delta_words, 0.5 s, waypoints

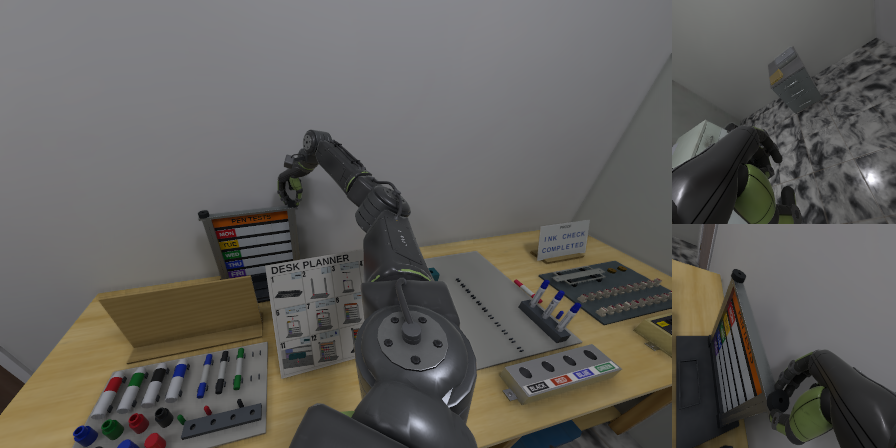R -144 352 719, 1 100 0, -85 1 52, 22, tips 15 28 124, 24 65 125, 6 65 125, -10 40 63, -21 39 57. L -683 328 -409, 3 100 1, 90 -4 43, 19, tips 17 -23 106, 17 -71 108, 6 -44 74, -10 -40 66, -21 -39 60. Base. Head -66 31. Camera 679, 0 52 85, 100 0 0

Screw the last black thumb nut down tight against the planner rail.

R right 0 cw 46 close 15t502522493i498489497m499487496r500500495l500501496 L near 1 tipaway 0 open 1t500500500i500500500m500500499r500499499l500500500 B500500500 E501500
